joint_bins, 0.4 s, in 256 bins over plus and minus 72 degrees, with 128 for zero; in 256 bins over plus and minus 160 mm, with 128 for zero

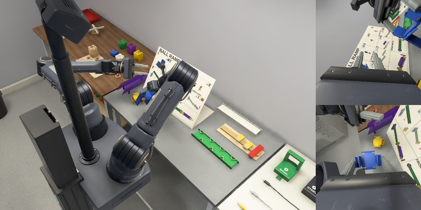R joints -18 52 11 93 26 39 113, 418 144 989, -19 66 -73, 92 -14 -37, 73. L joints 90 75 75 110 10 29 3, 489 258 1025, 66 -75 -2, -35 -28 -89, 30. Torso joints 577. Base. Camera -272 -768 2015, 45 55 -70, 77 -64 -1

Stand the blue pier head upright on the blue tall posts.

91 134 110 131 108 110 139 148 128 128 128 128 128 128 128 69 128 128 128 128
